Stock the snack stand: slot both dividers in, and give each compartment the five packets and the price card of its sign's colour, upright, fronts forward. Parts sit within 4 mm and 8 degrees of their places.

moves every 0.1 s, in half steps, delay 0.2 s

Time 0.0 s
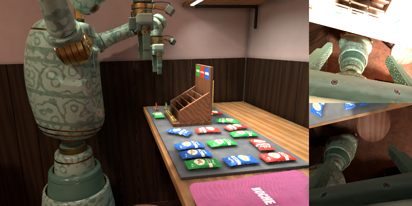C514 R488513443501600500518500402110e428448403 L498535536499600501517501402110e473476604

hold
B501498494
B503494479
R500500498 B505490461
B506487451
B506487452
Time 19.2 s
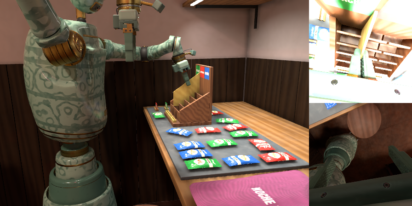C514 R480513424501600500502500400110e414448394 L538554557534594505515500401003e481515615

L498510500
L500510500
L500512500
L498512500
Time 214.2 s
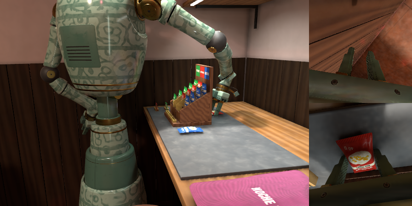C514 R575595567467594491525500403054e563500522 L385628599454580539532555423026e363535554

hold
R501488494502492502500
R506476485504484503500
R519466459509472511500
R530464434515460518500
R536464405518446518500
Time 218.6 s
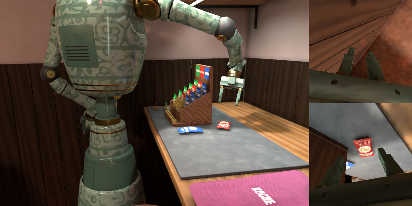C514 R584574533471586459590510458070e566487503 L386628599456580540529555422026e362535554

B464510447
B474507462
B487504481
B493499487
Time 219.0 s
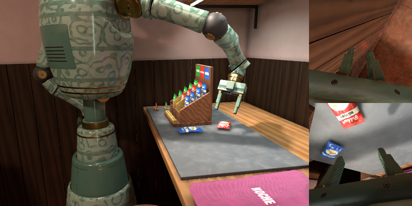C514 R570573495465587464583510444070e548487470 L385628593463580547517555418026e355535553

B489495475
B480492457
B473490444
B472490441
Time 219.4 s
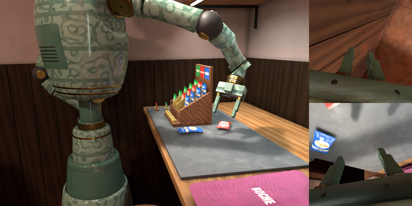C514 R566573486464587466580510440070e541487458 L386628592465580548512555417026e354535553

B474491447
B482494462
B490497480
hold
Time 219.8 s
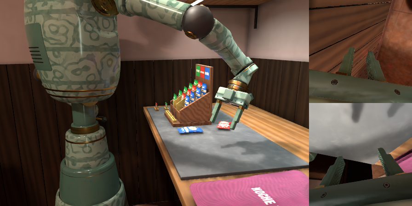C514 R554573448458587473568510428070e526487429 L395628584474580554498555417026e356535552

hold
hold
hold
hold
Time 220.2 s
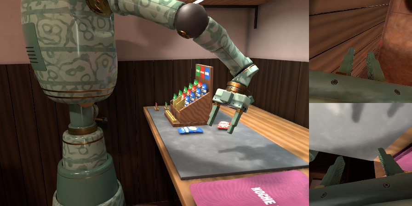C514 R550573442457587475566510425070e522487423 L396628583476580555495555417026e357535552

hold
hold
R500502500 L500502500e501502492
R500514500e498518500 L500514498e502514471
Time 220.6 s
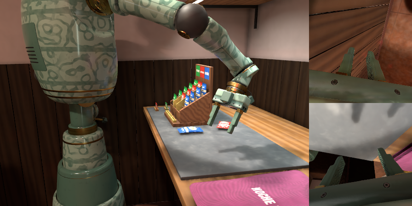C514 R550573442457587474566510425070e522487423 L396628583476580555495555417026e357535552

R498532500e498538498 L498532498e506528455
R498546500e498550498 L498546498e512538450
R500550500e500550500 L500550498e516540454
R500544500e502546500 L500544500500500500500e517538457
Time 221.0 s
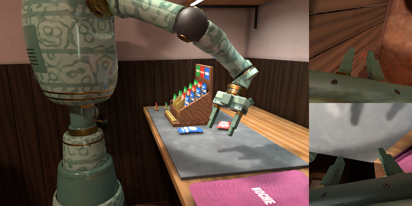C514 R550577442457587474566510425070e522491423 L396632583476580554495555417026e358537547

R500532500e501536494 L500532500e512534456
Re499520494 L500516500e513518460
Le509504475
hold
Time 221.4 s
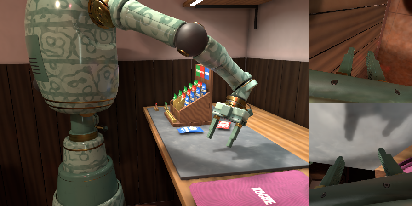C514 R550586442457587474566510425070e522501422 L396641583476580554495555417026e361545538

L500500500
hold
R500502500500500500504
R499500504504492499500
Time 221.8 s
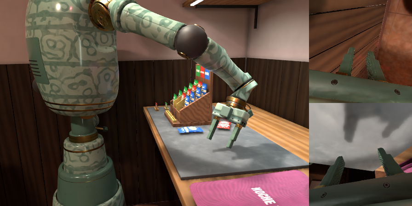C514 R550586442457587474566510425070e522501422 L396641583476580555495555417026e362546535

R495498511510484499500
R491498523518466498500
R487498536522448495500
R482498551524430495500
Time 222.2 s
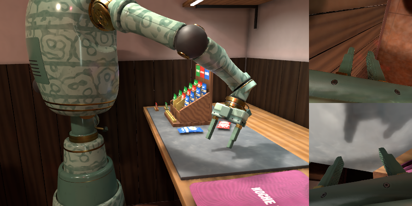C514 R550586443459588475570512429074e522501421 L396641583476580555495555417026e362546535

R480496561522420495500
R477494570520414495500
R473494572515414494500
R470492577513414492500
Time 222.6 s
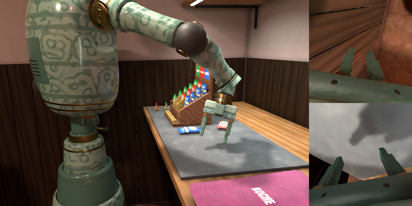C514 R547586453474593473594518471074e521500419 L396641583476580555495555417026e362546535

R462490582511412491500
R457486584511412489500
R449486587510412487500
R446486584510414485500
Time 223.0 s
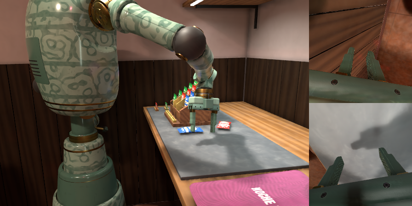C514 R541584469497596472593513534074e521503421 L396641583476580555495555417026e362546535

R446486580510414485500
R449486573508412483500
R456488564506414483500
R466496551502422482500
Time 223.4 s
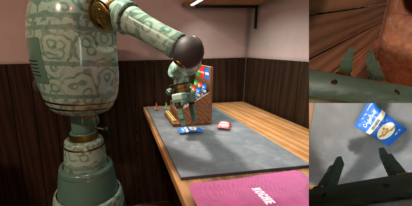C514 R530581486521597485555501583074e520509425 L396641583476580555495555417026e362546535

R478502535497432480500
R488506518496450482500
R495506509494466489500
R498504502497484494500
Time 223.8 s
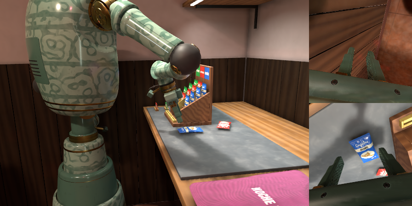C514 R523580497536593501507497600074e519514428 L396641583476580555495555417026e362546535

hold
hold
hold
R502512500
